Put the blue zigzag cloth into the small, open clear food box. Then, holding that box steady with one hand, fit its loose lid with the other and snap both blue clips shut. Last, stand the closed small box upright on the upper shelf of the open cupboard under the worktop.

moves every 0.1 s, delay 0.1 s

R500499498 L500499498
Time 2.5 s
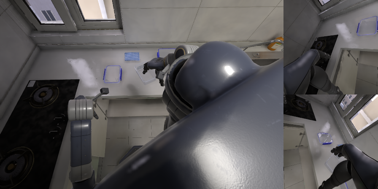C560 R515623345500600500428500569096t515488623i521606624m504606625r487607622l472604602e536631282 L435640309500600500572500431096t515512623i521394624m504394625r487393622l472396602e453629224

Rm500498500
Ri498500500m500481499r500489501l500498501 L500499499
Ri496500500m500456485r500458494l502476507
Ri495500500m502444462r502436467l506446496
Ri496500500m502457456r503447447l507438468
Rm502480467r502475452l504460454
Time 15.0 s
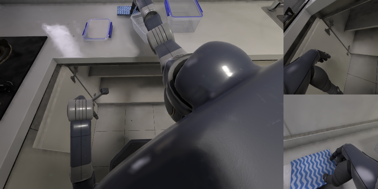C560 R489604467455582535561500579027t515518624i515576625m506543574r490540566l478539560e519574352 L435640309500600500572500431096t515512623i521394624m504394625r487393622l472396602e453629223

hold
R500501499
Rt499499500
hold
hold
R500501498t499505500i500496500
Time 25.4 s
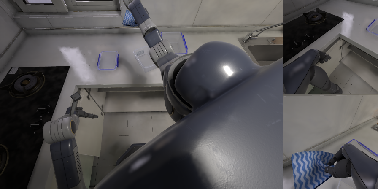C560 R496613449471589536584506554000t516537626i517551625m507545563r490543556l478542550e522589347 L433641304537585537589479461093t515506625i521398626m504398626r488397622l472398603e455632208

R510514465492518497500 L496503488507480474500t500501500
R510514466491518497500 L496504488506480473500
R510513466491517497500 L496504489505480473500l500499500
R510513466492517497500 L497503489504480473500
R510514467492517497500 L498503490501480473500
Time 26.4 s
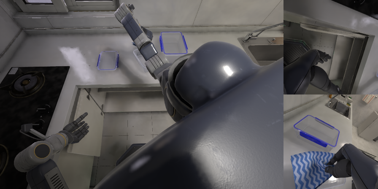C560 R507629413498598518600503492000t516537626i517551626m507545563r490543556l478542550e518599341 L430642296546530583534407515096t515509624i521397625m504398625r488397622l472400605e458632198

R503503489498506500500t503535484i506470484m500501499r500501499e478507491 L500501497498493490500
R504504487497506499500t501526490i504478490l500501499e468510485 L500501497499493489500
R504506485496506498500t501527490e472506487 L499500496499493489500
R503504489497505498500t501525491i504479491l500500501e481502492 L500500496499495492500
Rt502529488i505475488 L501500498
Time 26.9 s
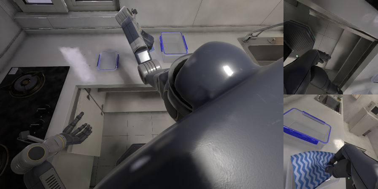C560 R510632407502599513598501481000t516537626i517552626m507546562r490544555l478542550e509603336 L430643295541525588513403521096t515509624i521397625m504398625r488397622l472400605e458632198

Rt501525491i504478491 L501500499500499499500
hold
Rm500499501 L500499499
hold
hold
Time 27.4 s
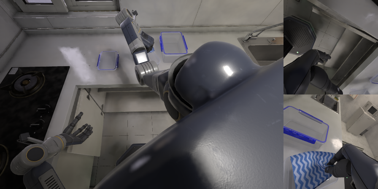C560 R510632406503599512598500479000t516537626i517551625m507546562r490544555l478542551e506603335 L430643295539524589509403522096t515509624i521397625m504398625r488397622l472400605e458632198

Rr500500501 L500499498
hold
hold
hold
hold
R502511500
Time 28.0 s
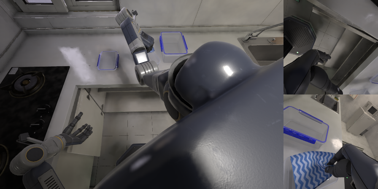C560 R510632406503599512598500479000t516537626i517551626m507545563r490544556l478542551e506603335 L430642295539524589509403522096t515509624i521397625m504398625r488397622l472400605e459632198

R503523501501499500500
R503530501501498500500
R501532500 L500499499
R501530499
R500526499t502528489i505477489
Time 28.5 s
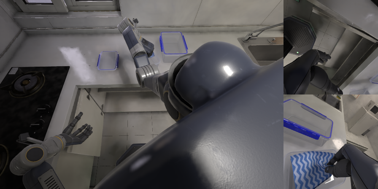C560 R511645407503599512598500481000t516537626i517551626m507545563r490544556l478542551e507606333 L430642295539524589509403522096t515509624i521397625m504398625r488397622l472400605e458632198

R500521499t501527490i504478490
R500515498t501526490i504479490
R500507498500500501500
Ri504478490
R500499499t501525491
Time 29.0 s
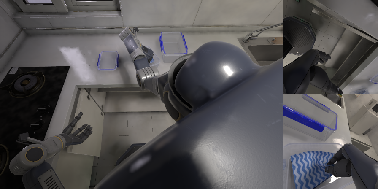C560 R511655407502599512598500481000t516538626i517553626m507545563r490544556l478542551e508607332 L430642295539524589510403522096t515509624i521397625m504398625r488397622l472400605e458632198

hold
hold
Rt501523491i504478491
Rt501511495i502490496m500499503r500499502l501499502
Rt499493498i499509500m500499506r500498506l501497504
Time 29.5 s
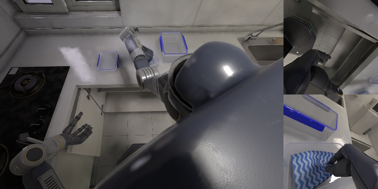C560 R511655407502599512598501481000t516539626i516553626m507545563r490544556l478542551e508607332 L430642295539524589509403522096t515509624i521397625m504398625r488397622l472400605e459632198

Rt499484498i498522500m500498509l501498507
Rt499482499i498522499m500499508
Ri499515499m499500505r500500502l500500504
Rt500495500i500504499r500500502
Rm500501501r500500502
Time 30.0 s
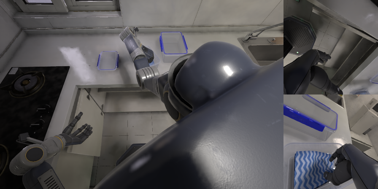C560 R511655407502599512598500481021t515522624i515573625m507543573r490542562l478539558e508607332 L430642295539524589509403522096t515509624i521397625m504398625r488397622l472400605e458632198

Rr500500502l501500501
hold
Rr500499501
Rr500499501
hold
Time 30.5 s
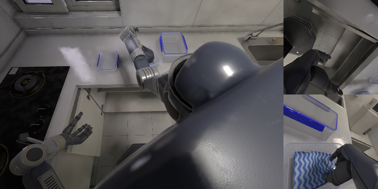C560 R511655407502599512598500481023t515521624i515573625m507544574r490541565l479539560e508607332 L430642295539524589509403522096t515509624i521397625m504398625r488397622l472400605e458632198

Rr500499501
R500491499500499500500
R500475500499498499500
R499469503498493499500
R498478508497483500500
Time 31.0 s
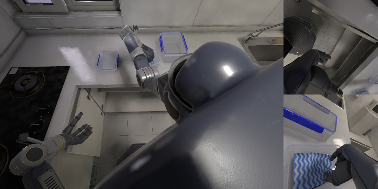C560 R511651407502599512598500482022t515521624i515573625m507544574r490540566l479539560e507607332 L430642295539524589509403522096t515509624i521397625m504398625r488397622l472400605e458632198

R497488511496477500500
R497491512495476499500
R497492511496477499500
R497493510497480499500
R498494507497483499500
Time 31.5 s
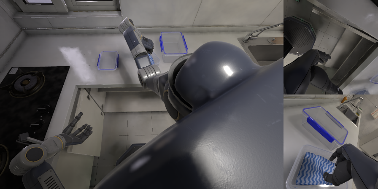C560 R509643413500600504598499521022t515521624i515573625m507544574r490540566l479539560e510607333 L430642295539524589509403522096t515509624i521397625m504398625r488397622l472400605e458632198

R498494506498487500500
R499496504498491500500
hold
hold
hold
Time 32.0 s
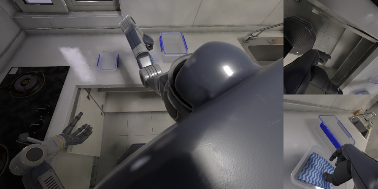C560 R508641417501600500591500542022t515521624i515573625m507544574r490540566l479539560e511607333 L430642295539524589510403522096t515509624i521397625m504398625r488397622l472400605e458632198

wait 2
Rt500495501i500507501m499501504
Rt499477501i501526498m498510522r499501511l500500502
Rt498460494i501542490m497542540r497521540l499504525
Rt499452484i505546483m498573533r496561547l495534545
Rt500464482i505530486m499572514r497582529l490575530
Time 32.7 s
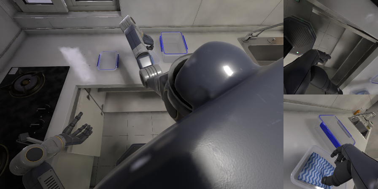C560 R508641417500600500591500542077t514493624i516605621m503564607r489546592l479538573e511607333 L430642295539524589509403522096t515509624i521397625m504398625r488397622l472400605e458632198

Ri505517490m501547497r500568504l490581500
Rt501492493m501521493r502538489l495551484
Rt501497497m500509496r501515492l500517487
R500500499i500501499m500505497r500507495l501505495
R499507499501499501500l500504495
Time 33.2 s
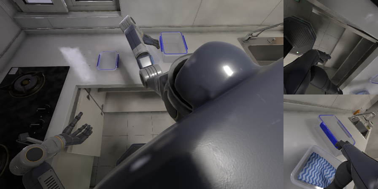C560 R508641417500600500591500542096t514464607i521629608m504628610r488628606l469620589e511607333 L430642295539524589510403522096t515509624i521397625m504398625r488397622l472400605e458632198

R499516499l500504496
R500520499500499500500
R500520500
R500517499
R500513498
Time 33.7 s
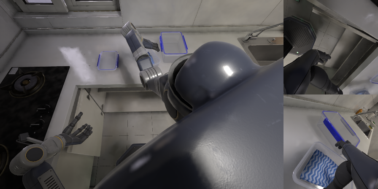C560 R508650417500600500590500543096t515463606i521630607m504630608r487631604l469625584e512609332 L430642295539524589510403522096t515509624i521397625m504398625r488397622l472400605e458632198

R500507498
R500501499t499500500
hold
Rt499501500
Rt501504503i500497503m500497503r500497503l501498503
Rt501511509i500488510m500488510r500489510l502491510
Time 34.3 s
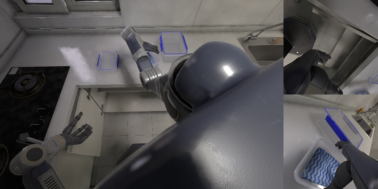C560 R508653417500600500590500543096t514463606i521629607m504630608r487631604l469625583e512609332 L430642295539524589509403522096t515509624i521397625m504398625r488397622l472400605e458632198

Rt501512510i500488510r500489510
Rt500511509i500487509m500488509r500488509l502490510
Ri500499500m500497502r500494504l501496504
Rt500509505i500492503m500497500r500497501l500496504
Rt501519508i499486505m500494500r500495502l500498502
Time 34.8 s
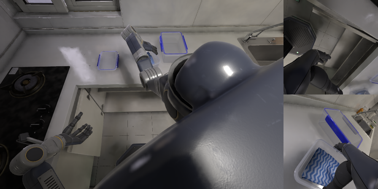C560 R508653417500600500590500543096t515469613i521620616m504620618r487620614l472614595e512609332 L430642295539524589509403522096t515509624i521397625m504398625r488397622l472400605e458632199

Rt501530511i499479508m500490502r500493503
Rm500490502r500494502
Rt500532510i500476508m500487504l500496503
Rt500532510i500476508m500487504r501494502
Rr501495502
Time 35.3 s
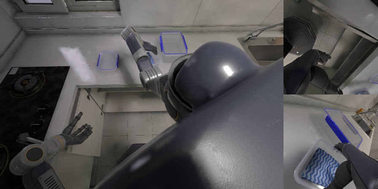C560 R508653417500600500590500543096t516474615i521618617m504618618r487619614l472610598e512609332 L430642295539524589510403522096t515509624i521397625m504398625r488397622l472400605e458632198

hold
R499502497
R493502489500498500500
R485502478500495500500t498530509i499475508m500486503
R479502470500492500500
R475502466499491500500t495529509m501486503
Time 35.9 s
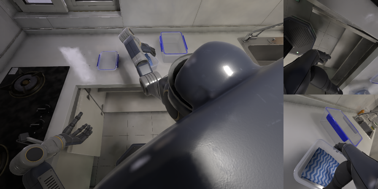C560 R503653412500600501588500548096t517475616i521619616m504618618r488619614l472609599e511612328 L430642295539524589510403522096t515509624i521397625m504398625r488397622l472400605e458632198

R475502465499491500500
R475502465500491500500
R475503465500491500500t497528508i500475508
R476503467499492500500
R479502470499493500500t497527508m500487503r500494502l500498501
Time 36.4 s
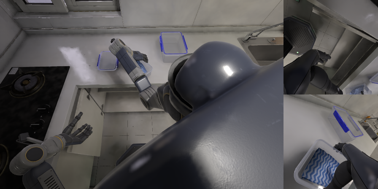C560 R490653394500600501579500562096t515474616i521618617m504618618r488619614l472609599e512622315 L430642295539524589510403522096t515509624i521397625m504398625r488397622l472400605e458632199

R481502473499493500500
R485503477499494500500
R488503482500495500500t496525508
R493503489
R497503495
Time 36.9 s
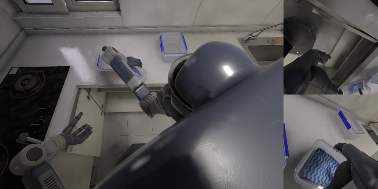C560 R481653383500600501572499570096t515475616i521618617m504618618r488619614l472608600e512625308 L430642295539524589509403522096t515509624i521397625m504398625r488397622l472400605e458632199

R499503497t495524507
hold
R500500499t496523507
hold
hold
hold
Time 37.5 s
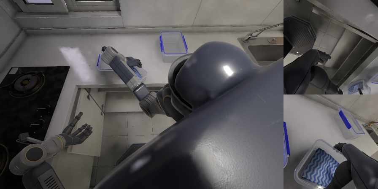C560 R481652383500600500572500570096t515475616i521618617m504618618r488619614l473607600e512625308 L430642295539524589509403522096t515509624i521397625m504398625r488397622l472400605e458632199

R501499499t495521507r501494503
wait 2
R500500499t496521507r501493503
hold
Rt499511505i500488505m500494502r500496502
Rt501500500i500500501m500500501r500500499
Rt500499499i500502499m500502499r500502499l500502499
Rt502497498i500502498m500503498r500503498l500504497
Rt499496497i500502497m500503496r500504497l500503498
Rt498494494i500507494m500506494r500506495l500507494
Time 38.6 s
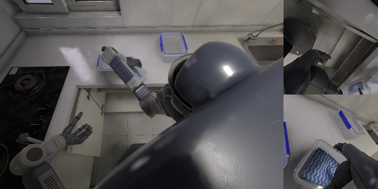C560 R481652383500600500572500570096t515472615i522621616m504620618r488621614l473608600e512625308 L430642295539524589509403522096t515509624i521397625m504398625r488397622l472400605e459632199

Rt497495494i500507493m500507494r500507494l497517484
Rt500497496i499505496m500505496r500505496l497515485
Rr500502498l497509490
Rt502501500
hold
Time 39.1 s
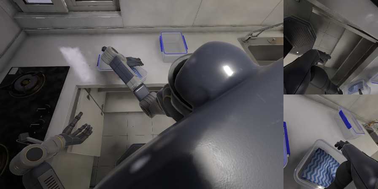C560 R481653383500600500572500570096t514466608i521628609m504627611r488628607l470623586e512625307 L430642295539524589509403522096t515509624i521397625m504398625r488397622l472400605e458632198

Rl500501499
hold
Ri500499500
hold
Rt500500501
hold
R501500500t500501501
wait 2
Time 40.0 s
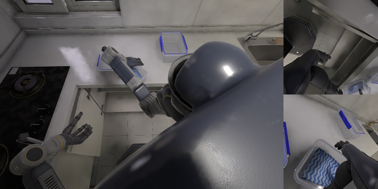C560 R481653383500600501572500570096t515466609i521626609m504627611r488628607l470623587e512625307 L430642295539524589509403522096t515509624i521397625m504398625r488397622l472400605e459632198

hold
R500487499
R500474498
R500468498
R500469498t500499500
R500474498
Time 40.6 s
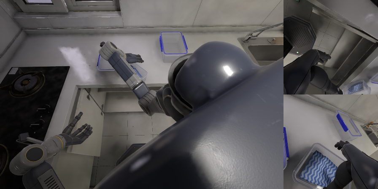C560 R481642383500600501572500570096t515467609i521626609m504627611r488628607l470623586e510623311 L430642295539524589509403522096t515509624i521397625m504398625r488397622l472400605e459632198

R500479499
R500488499
hold
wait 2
Rt500502502i500498503m500499501
Rt501508506i500491508m500494505r500497503l500499501
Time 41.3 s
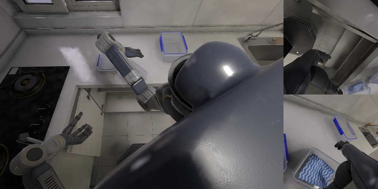C560 R481635382500600501572500570096t515466609i521626609m504627611r488628607l470623586e509622313 L430642295539524589509403522096t515509624i521397625m504398625r488397622l472400605e459632198

Rt502514510i500487511m500491508r500490508l500495506
Rt499519511i500482512m500482512r500487510l500492508
Rt500515508r500484510l501485513
Rt500509504m500488506
Rr500492504
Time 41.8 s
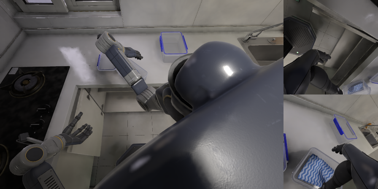C560 R481635382500600501572500570096t515484621i521609623m504612623r488615617l470614595e509622313 L430642295539524589509403522096t515509624i521397625m504398625r488397622l472400605e459632198

Rl501496503
Rt499500500
hold
hold
hold
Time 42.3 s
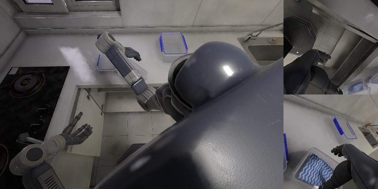C560 R481635382500600501572500570096t515488623i521606624m504606625r488607621l472604602e509622313 L430642295539524589509403522096t515509624i521397625m504398625r488397622l472400605e459632198

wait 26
R495499500496490495500
R488498501493480490500
R484498501491474487500
R482499501490470486500
R482499500489469485500
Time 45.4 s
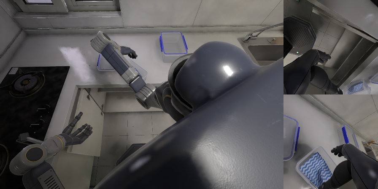C560 R476635383517598491546500589096t515488623i521606624m504606625r488607621l472604602e507620316 L430642295539524589509403522096t515509624i521397625m504398625r488397622l472400605e459632198

R482498500489469485500
R482498500490469486500
R482500499489469486500
R482500499489469485500
R483499498490469485500e496491511
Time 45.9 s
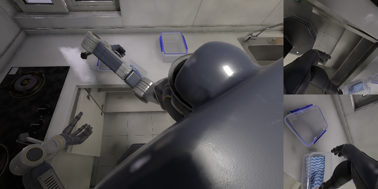C560 R467634383550586492490515598096t515488623i521606624m504606625r488607621l472604602e504615321 L430642295539524589509403522096t515509624i521397625m504398625r488397622l472400605e459632198

R483499498490469486500
R484500498490469485500
R484502497491469484500
R484503497493469484500
R485503497494469483500
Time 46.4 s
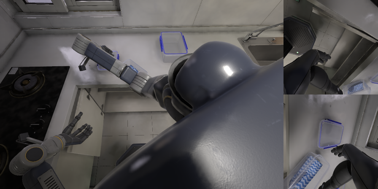C560 R459634383573567515446542573096t515488623i521606624m504606625r488607621l472604602e502611325 L430642295539524589509403522096t515509624i521397625m504398625r488397622l472400605e459632198

R486503497495469483500
R486503496495469483500
R487503496495469483500
R487503497495469483500
R488504497494469483500
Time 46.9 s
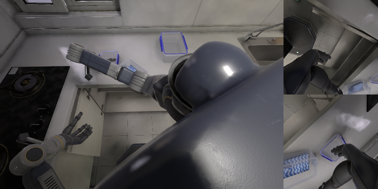C560 R450635384571546554434569529096t515488623i521606624m504606625r488607621l472604602e500609326 L430642295539524589509403522096t515509624i521397625m504398625r488397622l472400605e459632198

R489503497494469483500
R490503498495469483500
R492505498496468482500
R496507498496469482500
R498509498497470484500
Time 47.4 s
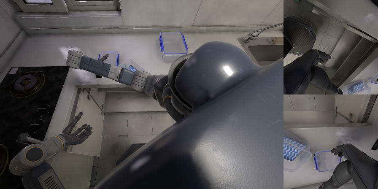C560 R443638384541533585457589486096t515488623i521606624m504606625r488607621l472604602e502609327 L430642295539524589509403522096t515509624i521397625m504398625r488397622l472400605e459632198

R499509498498472485500e514502504
R500507499498475486500
R500506500498479488500
R500505499499483491500
R500504499499486493500
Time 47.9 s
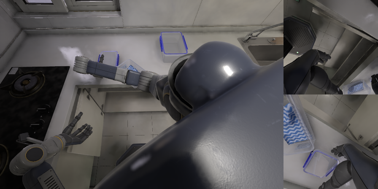C560 R441642384506530595493595470096t515488623i521606624m504606625r488607621l472604602e509611329 L430642295539524589509403522096t515509624i521397625m504398625r488397622l472400605e459632198

R500501500499492496500
R500500499
hold
hold
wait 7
R501506504
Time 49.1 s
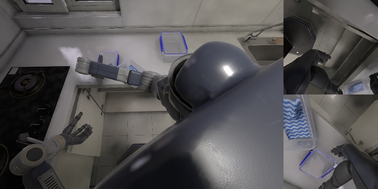C560 R441643384498531595501595469096t515488623i521606624m504606625r488607621l472604602e511611329 L430642295539524589509403522096t515509624i521397625m504398625r488397622l472400605e459632198

R501514508
R501516511
R501514512
R500508516
R500502518
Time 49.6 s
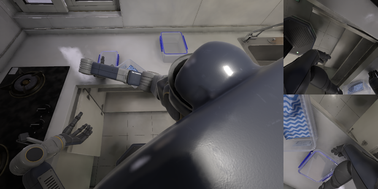C560 R441650389498531595501595469096t515488623i521606624m504606625r488607621l472604602e511611329 L430642295539524589509403522096t515509624i521397625m504398625r488397622l472400605e459632198

R500500517
R500500513
R501500507m500502500
R501500502
Rm500503500
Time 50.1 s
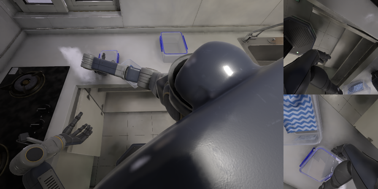C560 R440650397498532595501595468096t515488623i521606624m504605625r488607621l472604602e509608331 L430642295539524589509403522096t515509624i521397625m504398625r488397622l472400605e459632198

hold
hold
hold
hold
Rm499503499
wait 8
Rm500504499
hold
hold
hold
Rm500504500
hold
hold
Rm500503499
hold
hold
Rm500503499
hold
hold
Rm500503499
hold
Ri500496501m500493500r500493501
Ri501492502m500485501r499485503
Ri501483504m500486501r498483503
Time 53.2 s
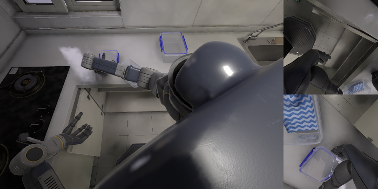C560 R440650397498532595500595468096t515488623i521606624m504606625r488606621l472604602e509608332 L430642295539524589509403522096t515509624i521397625m504398625r488397622l472400605e459632199

Ri501483503r498483502
Ri500483502r500483500
Ri500484501r501484499
Ri500487500r501484498
Ri500490499r501488498
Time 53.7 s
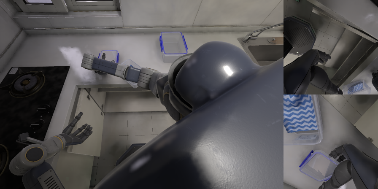C560 R441651397498531595501595469084t515488623i522582628m504592626r487579624l472604602e509608331 L430642295539524589509403522096t515509624i521397625m504398625r488397622l472400605e459632198

hold
Ri499496499r500497499
Ri499496498
Ri500496498
hold
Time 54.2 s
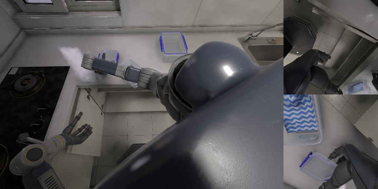C560 R441651397498531595501595469078t515488623i521570627m504592626r488568622l472604602e509608331 L430642295539524589509403522096t515509624i521397625m504398625r488397622l472400605e459632198

Rt500510502i500494500m500497499r500496500l500497502
Rt500511502i500495500m500496499r500495500l500496502
Ri500495500m500496499r500495500
Rt500506500i500494500m500495500r500495500l500497501
Rt500504500i500495500m500495500r500495500l500501500
